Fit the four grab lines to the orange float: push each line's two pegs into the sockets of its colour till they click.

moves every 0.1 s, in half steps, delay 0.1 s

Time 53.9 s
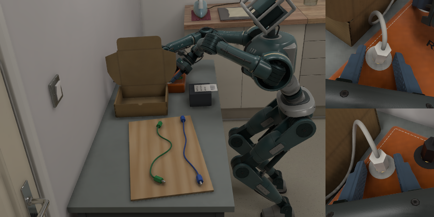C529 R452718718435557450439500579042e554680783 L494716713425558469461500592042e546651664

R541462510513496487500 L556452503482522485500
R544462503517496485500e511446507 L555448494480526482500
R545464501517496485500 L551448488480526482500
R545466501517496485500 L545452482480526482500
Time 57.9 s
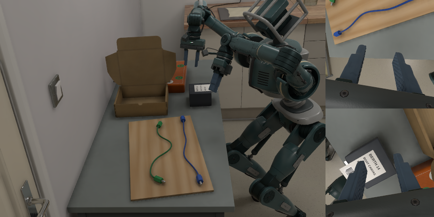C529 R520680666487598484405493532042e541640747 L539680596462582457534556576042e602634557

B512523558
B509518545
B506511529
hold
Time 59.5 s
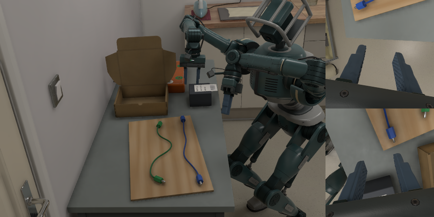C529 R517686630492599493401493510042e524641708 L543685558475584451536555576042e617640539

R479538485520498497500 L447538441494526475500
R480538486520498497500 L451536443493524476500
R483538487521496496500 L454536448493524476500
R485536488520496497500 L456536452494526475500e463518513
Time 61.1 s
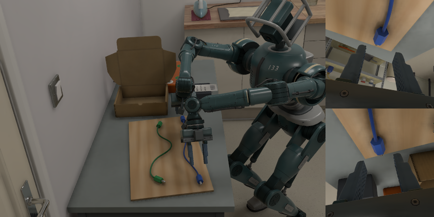C529 R507717623497586552400499496042e523655667 L514715523502583444599507514042e588661549

L499510498498508492500
L500504500
R500500500500500500500 L500500500500500500500
R500500500
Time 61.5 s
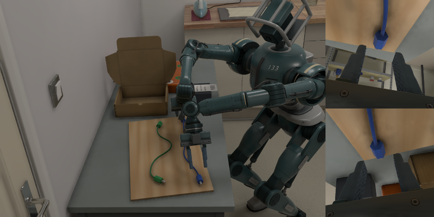C529 R506720623497582557400500495042e524657664 L514718523503582442600500506042e587663550

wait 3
R498500501
R499502503 L499500503
R499502503
hold
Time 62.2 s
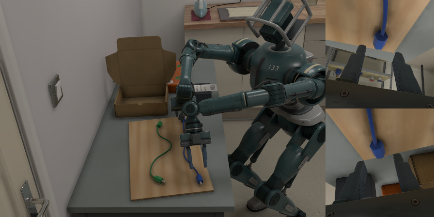C529 R506720624497582557400500495042e524657664 L514718523504582442600500506042e587663551

hold
R500516516 L501518486
R502534529 L502536473
R500542526 L500542474500502500500
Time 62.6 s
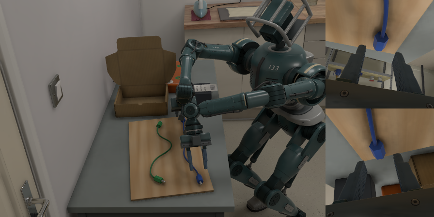C529 R506721625497582557400500495042e523658665 L514719522503582442600500506042e586664550

R499536514 L501536486
R499526506 L502526492
R499516503 L501518497
R500508500
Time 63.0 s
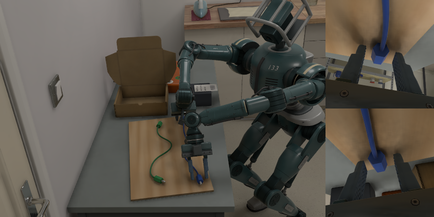C529 R506729629497582557400500495042e521660668 L514727518503582442600500505042e587668549

hold
L500500500
R500500500500500500460 L500500500500500500460
R500500500500500500460 L500500500500500500460
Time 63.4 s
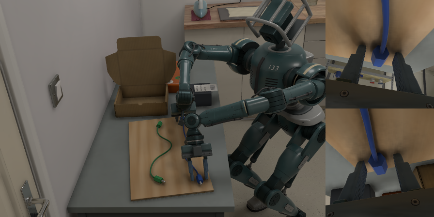C529 R506730629497582557400500495042e520661668 L514728518503582442600500505042e586669549

R500500500500500500464 L500500500500500500461
hold
hold
hold
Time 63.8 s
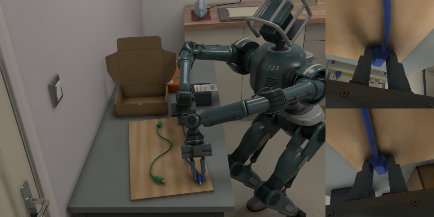C529 R506730629497582557400500495022e520661668 L514728518503582442600500505022e586669549

R500496500 L500496500
R503480501497502502500 L502480503502496503500
R507460500491506505500 L502460508507492507500
R514446501486512511500 L508444516513486513500
R522440501481516514500 L511440526516482518500
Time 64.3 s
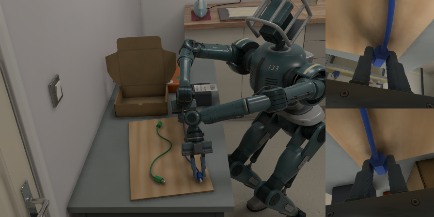C529 R507725629497584554400498497022e520658670 L514724519502583444600503508022e588666548

R529440501478516514500 L515442536518480522500
R533446503476518515500 L517448543519478523500
R537450503476518515500 L519452547519478523500
R542452503477518516500e517454543 L521452553520478521500
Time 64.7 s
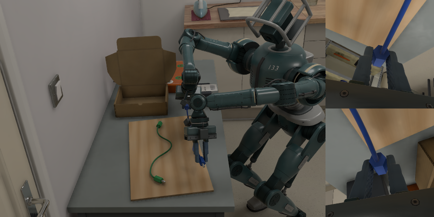C529 R512714629493590543401489508022e521648680 L517713525497589454597514521022e595659544

R547452504479516515500 L525452560520478521500
R551454504478516514500 L527454563518480522500e542468484
R556454503476518515500 L528456569518480522500
R560454506476518515500 L530456576520478521500
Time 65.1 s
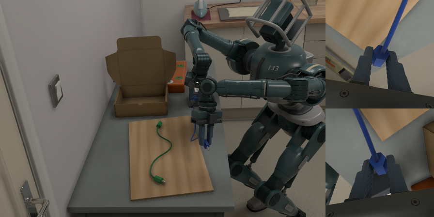C529 R522702630485596525406479526022e525639690 L523701539487593467587527542022e604652540

R564456505479516515500 L533456581521478522500
R566456504479516515500 L536456586521480522500
R569458505478518514500 L537460587518480522500
R567460506480516513500 L534462587517480520500
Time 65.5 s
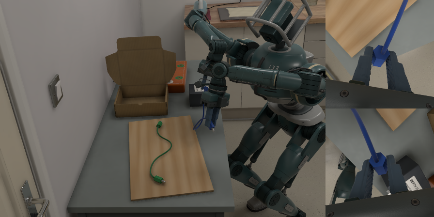C529 R536692631476596511413474541022e531630697 L530692556475594478574533559022e612647537

R557468505483512510500e539464514 L530468576514484515500
R544476503488510507500 L525478555512488512500
R524488501493506504500 L513490532
R509496499 L504496510503498501500
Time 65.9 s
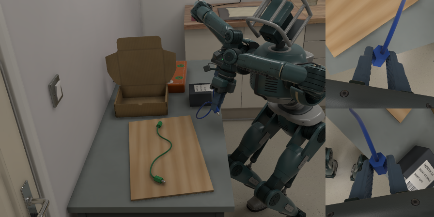C529 R549685632468595501420473554022e539623701 L537685573466593484562535571022e616644537

hold
hold
hold
hold
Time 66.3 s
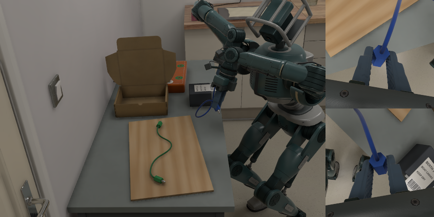C529 R550684632468595500421473554022e540622701 L537684574465593485561534572022e616643537

hold
hold
hold
hold
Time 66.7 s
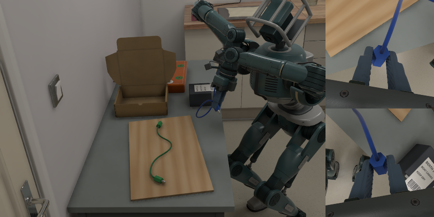C529 R550685632468595500420473554022e539622701 L537684574465593485561534572022e616643537

hold
hold
B499499499
B497496491
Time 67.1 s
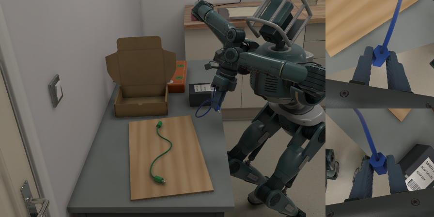C529 R550685632468595500420473554022e539622701 L537684574465593485561534571022e616643537

B494489478
R499500503 B489482464
B484476452
B481472442
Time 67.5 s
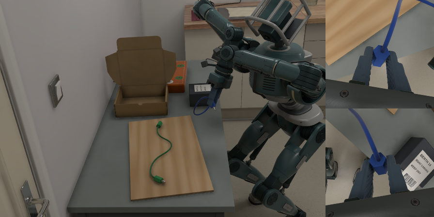C529 R549685641468595502424473559022e543622711 L533685584465593487565534568022e610643543

B479470436
B478468434
B479469435
B480471439
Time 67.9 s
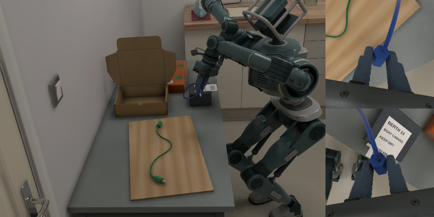C529 R550685672469595508436473572022e557622741 L524685619463593494577534554022e591643564

L500500500501500502500 B483474446
B486479456
B490486469
B495493484
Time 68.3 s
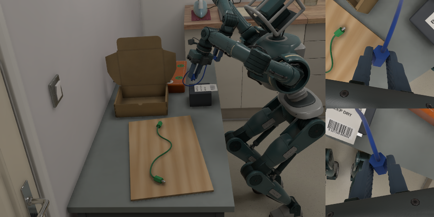C529 R555685699471595513449473582022e574622766 L521684651462592500584535541022e578643585

B499496493
B501494489
B500488478
B499480466
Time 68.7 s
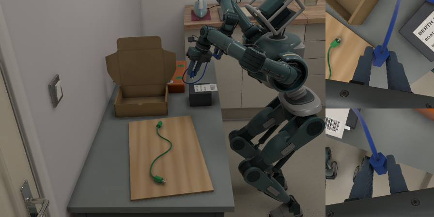C529 R557685704471595514452473583022e578622771 L520684657462592502586535538022e575643590

B499474456
B499470448
B498468442
B498466440
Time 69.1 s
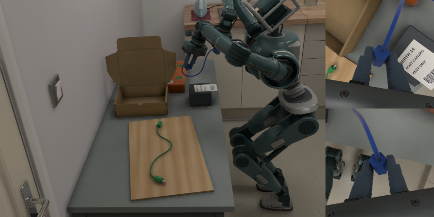C529 R559685725473595518463473589022e588622788 L517685684463592507590535526022e563643609

B498466440
B498468442
B498471447
B499474455
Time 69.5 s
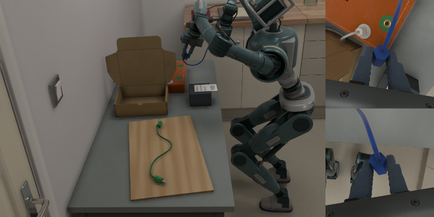C529 R567685753477595522480473594022e608622810 L518685720464592513593535510022e550643639

L499500498 B500479464
B500486474
B500493486
hold
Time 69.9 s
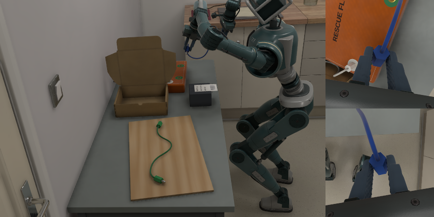C529 R575685770480595525491473596022e621622822 L522684743466592517594535499022e545643658

hold
hold
hold
hold
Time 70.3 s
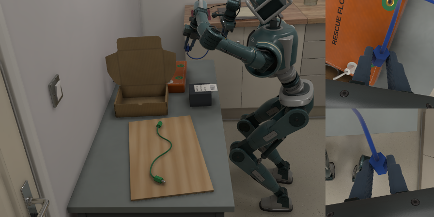C529 R575685771480595525492473596022e622622822 L523684744466592518594535498022e544643659

hold
hold
hold
hold
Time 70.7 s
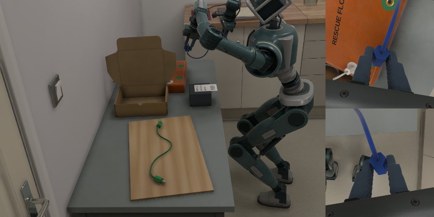C529 R575685771480595525492473596022e622622822 L523684744466592518594535498022e544643659

hold
hold
hold
hold
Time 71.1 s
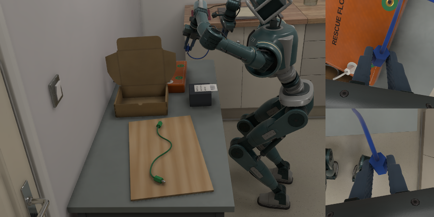C529 R575685771480595525492473596022e622622822 L523684744466592518594535498022e544643659

R474502504500502504500 L478502514504496500500
R446504507499506510500 L452502529509494499500
R420508511498508513500 L430506543513490499500
R406508515498508515500 L418506550517488501500
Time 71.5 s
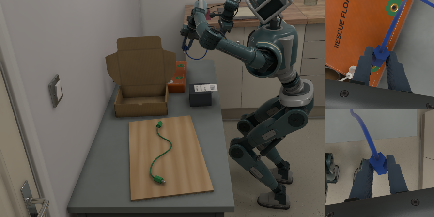C529 R572685772478594525494473596022e620623822 L520684746466592519594535501022e543645662

R402510516498510520500 L411508554519486500500
R399512515499510522500e468510482 L410510555519486500500
R399512515499510522500e467510480 L411510554522486501500
R399514515497512523500e463516482 L411512554524484501500
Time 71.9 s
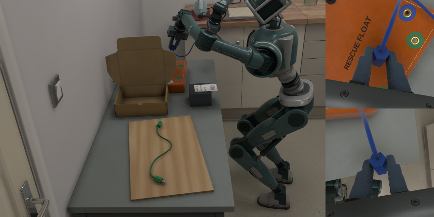C529 R552687774469591526504474596022e612626819 L502686757465590527594533514022e539650671

R399516515497514525500e461518482 L411514557524482501500
R399518515498514527500e461520479 L412518556526482500500
R403522515496514528500e460522477 L415520552528480499500
R408524514496516528500 L418522550529478501500
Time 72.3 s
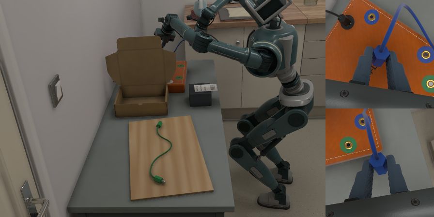C529 R527691778455585529519478596022e604630815 L480689770460583539590528532022e537656683

R418526512497516530500 L428524547529478501500
R428528509497516530500 L436526541529478501500
R439530507497516530500 L447528532529478501500
R450532507497516530500 L456530527531478500500
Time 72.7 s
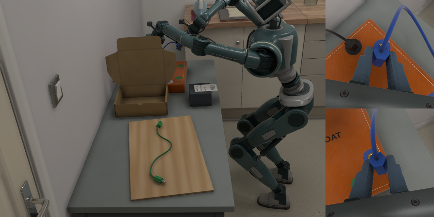C529 R509697781442575533534485593022e596635810 L464694780454574548584519551022e536665695

R462534507497516530500 L466532521531478500500
R473534505498516527500 L475534517529480501500
R485530502497512523500 L486530508524482501500
R493524500497510518500 L495524503519486500500
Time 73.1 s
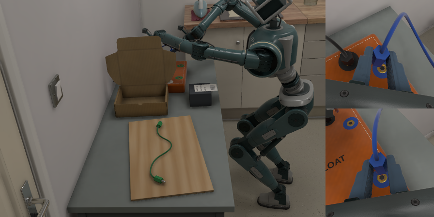C529 R500705782432562540548496588022e590640805 L456701785445563556574506567022e535672697

R499514498
R500504500499502503500 L500504500
L500500500500500500500
hold
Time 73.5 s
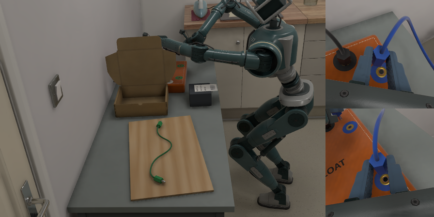C529 R499708782429556542552501586022e588642804 L455705785442558557570500571022e535674695

hold
hold
L500498500
L497498499
hold
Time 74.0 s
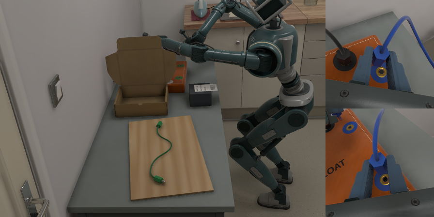C529 R499708782429556542552502586022e588642804 L455705785442558557570500571022e535674695

hold
L502500499
hold
R502502496e499496491 L506502501
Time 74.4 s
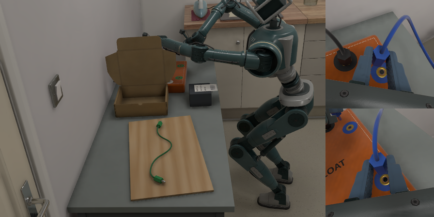C529 R499708782429556542552502586022e588642804 L455705785442558557570500571022e535674695

R506506494 L517506508
R507510493503500501500 L521512508
R507514496 L515516505
R503518498 L507518503502500499500
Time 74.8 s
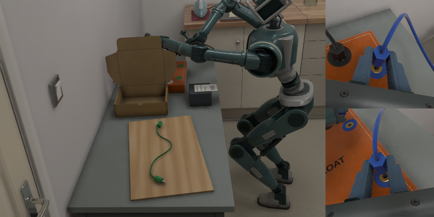C529 R501709781429556542552501586022e588641803 L459706786442558557570500571022e534674694

R500516500 L503518501
R500518500 L500518500
R500522500 L499522498
R500530500498500497500e488528515 L500530500497500499500e503504505
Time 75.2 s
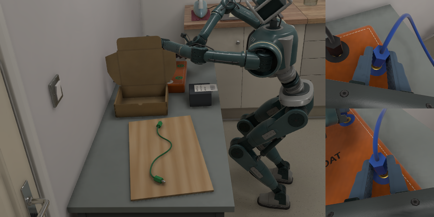C529 R501713781429556543552501586022e587643802 L459710787442558558570499571022e534675693

R500536500497500495500e486536520 L501534497496498498500
R502550499495500491500 L500540496495498496500
R503562498494500490500 L500544496494498494500
R503564498494500487500 L500550496
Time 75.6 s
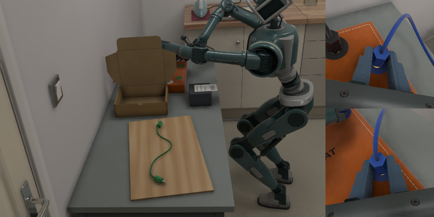C529 R501717781429556543552501585022e585648805 L459713787441557558570499572022e534676694

R504564500 L500554496490500492500
R502552499493498488500 L499556494489500490500
R502540499492498491500 L500570493487498487500
R502530499494498494500 L499576491
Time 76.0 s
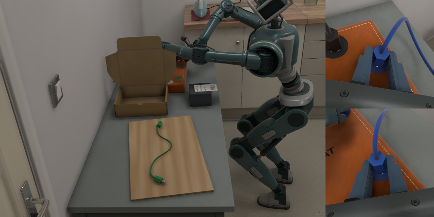C529 R501718781429556543552500585022e584650804 L459714787441557557570500572022e534677695

R502520499497500495500 L499574491487498487500
R500514500497500495500 L499550494492500491500
R500510500 L498522497495500496500
R500508500498500497500 L499508498498500497500
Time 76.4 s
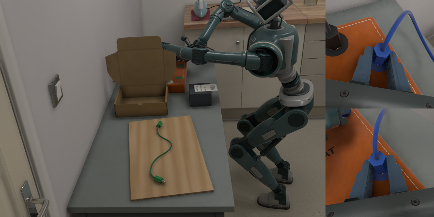C529 R501718781429556543552501585021e585649805 L459716786441558557570500572022e534677695

L499506498
L499506498499500498500
hold
hold
